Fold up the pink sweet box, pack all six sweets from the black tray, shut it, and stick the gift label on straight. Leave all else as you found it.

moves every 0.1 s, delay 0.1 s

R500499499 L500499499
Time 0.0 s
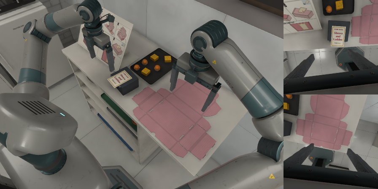C554 R539644349500600500575500434128e584613286 L448661413500600500575500434128e374632431

hold
L503499499500501499500
L506500500501501498500
L511501502502502496500
L516501504503504494500e502502501
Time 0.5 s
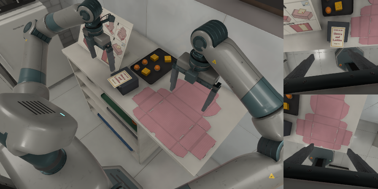C554 R539644349500600500575500434128e584613286 L449662413501600500574499433128e375632431

L522501506503505492500e502499500
L527501508504507490500e502499500
L532501511506508488500e502503501
R500499498 L537500513507509486500e503503501
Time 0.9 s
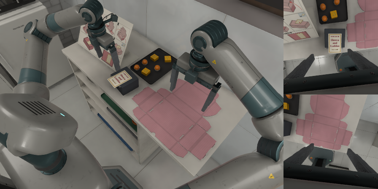C554 R539644349500600500575500434128e584613286 L457662416511599503570495428128e375632431

L541498515509511485500e503502501
L545496518511512484500e503502501
L549492521514514482500e504503501
L552489523516516481500e504504501
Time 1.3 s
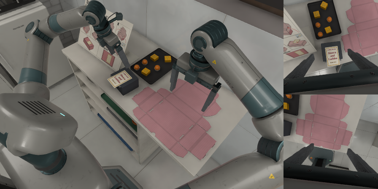C554 R539644349500600500575500434128e584613286 L473662423531594512557492418128e377633431

L554484524519518480500e503504501
L555479524522519480500e504504501
L556474524526521480500e503503501
L556469522529522480500e505504501
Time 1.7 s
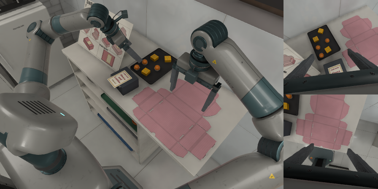C554 R539644349500600500575500434128e584613286 L490657430552582522539500408128e378633432

L556463520533523480500e505504501
L554458515537524481500e504507502
L551454510541525481500e505506501
L548450503544525482500e504508502
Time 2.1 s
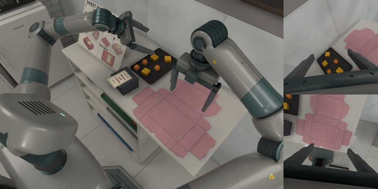C554 R539644349500600500575500434128e584613286 L509645437575558531516531406128e379634432

L544448495547525483500e505508502
L539446486550525483500e504507502
L533447476553525483500e505506501
L528449466555524484500
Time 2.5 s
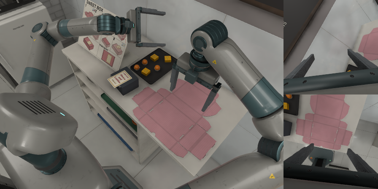C554 R539644349500600500575500434128e584613286 L524628436593524529501575434128e381636432

L522453456558524484500
L516458447560523483500
L509465439561522483500
L502471433562521482500
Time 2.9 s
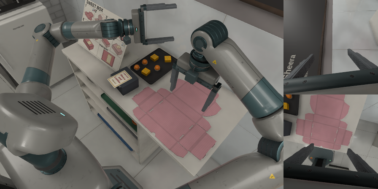C554 R540644349500600500575500434128e584613286 L531611419599490503510599504128e383637433

L495476429562521480500
L488482427562520478500
L482488428562520477500
L478496431562519476500
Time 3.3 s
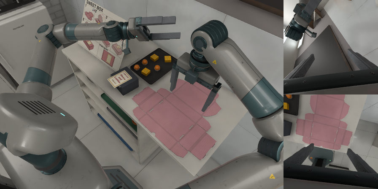C554 R540644349500600500575500434128e584613286 L529604398593478472535574557128e385638433

L475505437561518476500
L474516445559517477500
L474527454558517478500
L476536464556516479500
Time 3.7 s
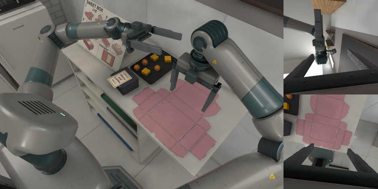C554 R540644349500600500575500434128e584613286 L521607378579486440562508578128e388640434

L478543474554516481500e513505501
L481547485551516483500e513506501
L483549495548515485500e512506501
L485549503546514487500e510504501
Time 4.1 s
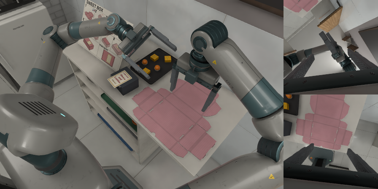C554 R540645349500600500575500434128e584613286 L514621369565513426569449552128e391641434

L486547511543513489500e508504501
L488546516540513492500e508504501
L490542521537512494500e509503501
L491538524534511495500e510500500
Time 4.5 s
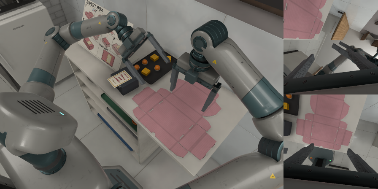C554 R539644349500600500575500434128e584613286 L509638373558542430565424508128e393642434

Re500503501 L491533527531510497500e507501500
L491528527528509498500e508500500
Re500503502 L492523526525507499500e507501500
L493520524521506500500e507500500
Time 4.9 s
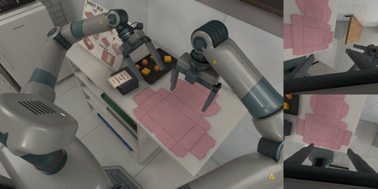C554 R540644349500600500575500434128e584613286 L507649383552563442560425473128e395643434

L494516522518505500500e506500500
L495513519515505500500e505500500
L496510515512504500500e505501500
L497507511509502501500e505501500
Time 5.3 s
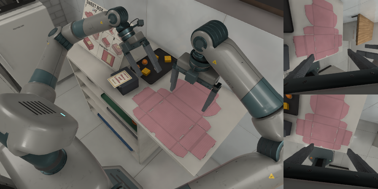C554 R540644349500600500575500434128e584613286 L505655390549573453558432454128e396643434

L498504506506501501500
L499501503
hold
hold
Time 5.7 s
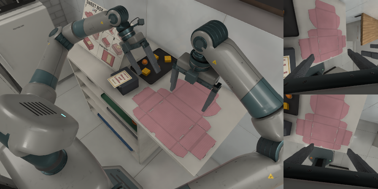C554 R540644349500600500575500434128e584614286 L504657393548577457557436449128e397643434

hold
hold
hold
L499498498
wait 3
R503507498500510502460e504494488 L500515498500500500460
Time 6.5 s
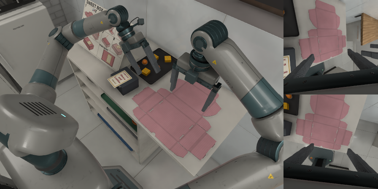C554 R540644349500600500575500434128e584614286 L504656393548577458558436449128e397643434

R506515498500519504460e505487478 L500531498500500500460
R510521497500526505460e506483469 L500544498500500500460
R510523497500528505460e505485470 L499547498500500499460
R511523497500529505460e506494474 L499548499500500500460
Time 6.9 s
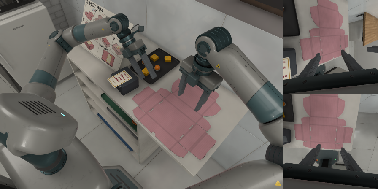C554 R542650348496600500559502419062e585610280 L504667393548577457557436449064e395647434

R511523497500530505460e507503479 L499546498500500500460
R510523497500529506463 L500532499500500500460
R510523497500529506500 L500516499
R510523497500529506500
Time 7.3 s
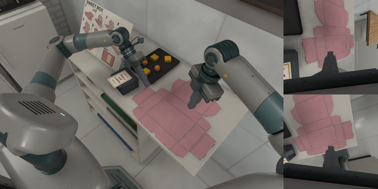C554 R545658348490599502528504404000e587609272 L504681393548576457557436449000e392655434

R510523497500529505500
R511524498500529505500
R510524498500529505500
R510523498500529505500
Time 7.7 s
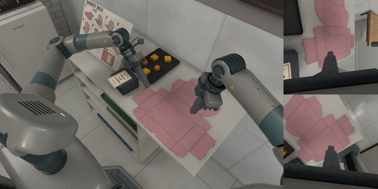C554 R549666347485599506493505400000e590614266 L504681393548576457557436449000e392656433

R510523497500529505500
R511523498500529505500
R510523498500529506500
R510523498500529506500
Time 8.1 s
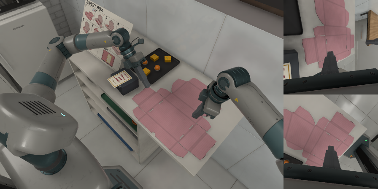C554 R553675347482598511459503409000e592620260 L504681393548577457557436449000e392656433

R510522497500527505500
R506515498500519503500
hold
R500501499
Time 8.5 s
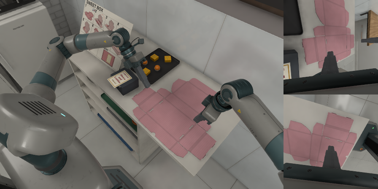C554 R556682346481597516435500424000e594624254 L504681392548577457557436449000e392656433

hold
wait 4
R499498499
hold
hold
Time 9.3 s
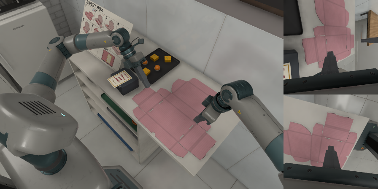C554 R556682346481597517434500425000e594625254 L504681393548577457557436449000e392656433

hold
B500500499
B499504490
B498509477
B497512469
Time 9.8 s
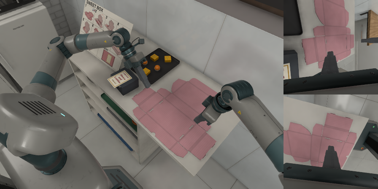C554 R556682345481597517433500426000e593624252 L505681392548577457557436449000e393656434

B497509475
hold
hold
hold
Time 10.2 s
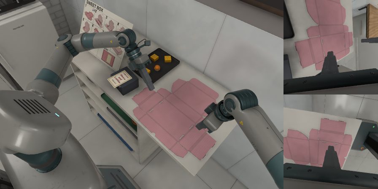C554 R557681338482597518428500430000e588624243 L509681388545577454553436445000e400656438

hold
hold
hold
L499499499
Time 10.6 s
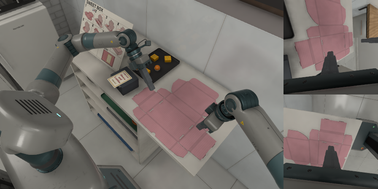C554 R557682338482597518428500430000e588625243 L509681388545577454553436445000e401656438

hold
hold
R498520501 L506514492
R497541502 L513528485
R496558503 L518540479
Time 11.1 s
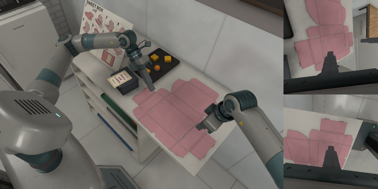C554 R557685338482597518428500430000e588625243 L510684387545577454553436445000e401656438

R497560503e504529505 L520542479
R497553502e503525504 L518544480
R498542501e502520503 L515544483
R498526500 L509539488
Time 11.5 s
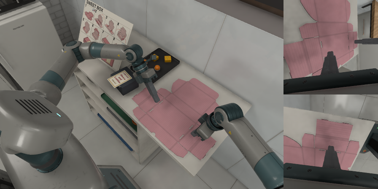C554 R556704339482597518428500430000e590635245 L517699381544577454553436445000e407664437

L504531494
L501519498
R499503498500501500500 L500509498
R502503491 L502506491
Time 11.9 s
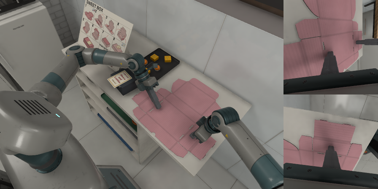C554 R556708339482597518428500430000e590637245 L519708378545576454553435445000e409670435

R505503482 L505505482
R508503475 L508505474
R509503471 L510506469
R510503471 L510506469e522503496
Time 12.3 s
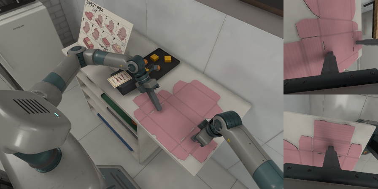C554 R558708335483597519428501431000e590638241 L520707374546576454553435445000e411671435

R509503471 L510506468
R509503472 L510506469
R509503471 L510506468
R509503471 L509506469
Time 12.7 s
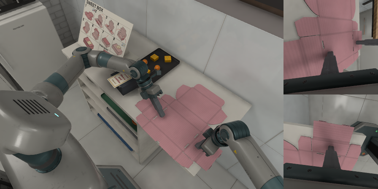C554 R561708326483597519428501431000e589639231 L523707365546576454553435445000e418671434

R509502472 L508504470
R506494479 L506497478
R500485489 L505488486499501500500
R482481503499500496500e502486511 L512486498494500495500
